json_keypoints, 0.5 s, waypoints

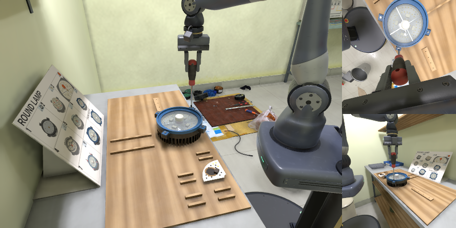R 439 -123 245, 0 0 -100, 99 16 0, 31. Camera 384 696 545, 15 -84 -52, -99 -16 -2
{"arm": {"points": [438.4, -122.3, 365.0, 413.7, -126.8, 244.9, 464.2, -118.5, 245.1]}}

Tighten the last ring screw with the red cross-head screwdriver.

{"arm": {"points": [436.4, -121.6, 362.7, 424.7, -104.5, 242.6, 447.7, -139.1, 242.7]}}
